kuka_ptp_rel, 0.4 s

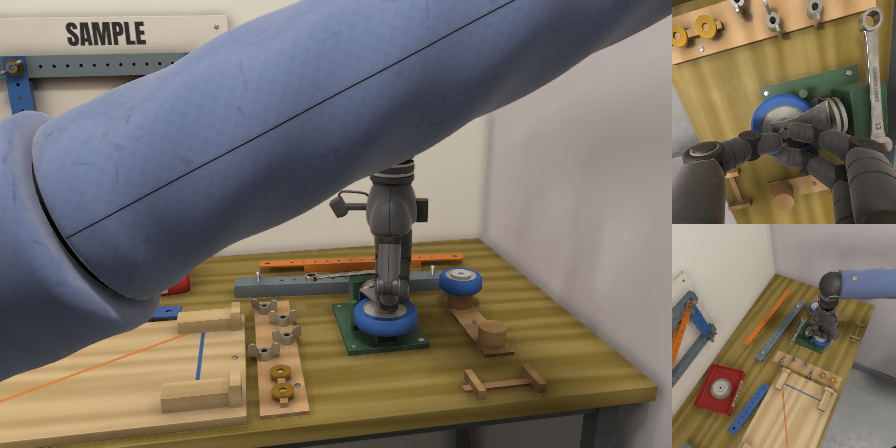R joints 26 119 -31 120 -75 21 134, 408 -716 70, -1 0 -100, 90 -43 -1, 0, tips 0 -13 159, 15 13 161, -15 3 157. Torso joints 467. Base. Camera -316 -415 434, 91 -28 -30, -30 -96 -2

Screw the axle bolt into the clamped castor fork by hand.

PTP_REL {A1 -2.87, A2 3.08, A3 -0.72, A4 0.78, A5 4.80, A6 1.10, A7 22.98}
GRIP(0.5)
